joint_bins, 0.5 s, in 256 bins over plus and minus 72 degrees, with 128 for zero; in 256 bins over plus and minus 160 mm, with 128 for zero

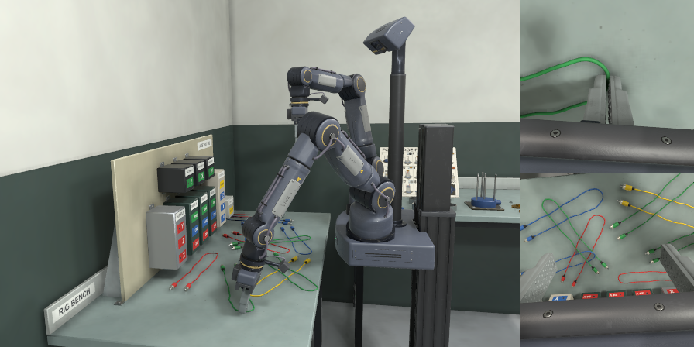R joints -60 22 -5 78 -10 96 55, 305 47 431, 0 0 -100, 0 100 0, 110. L joints 42 38 -4 96 -7 24 -41, 416 507 14, 21 0 -98, 1 100 0, 3. Torso joints 517. Base. Camera 142 1599 574, 19 -97 -16, -98 -19 -2

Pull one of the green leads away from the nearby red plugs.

128 128 128 128 128 128 128 255 136 130 125 108 136 142 135 10 128 128 128 128
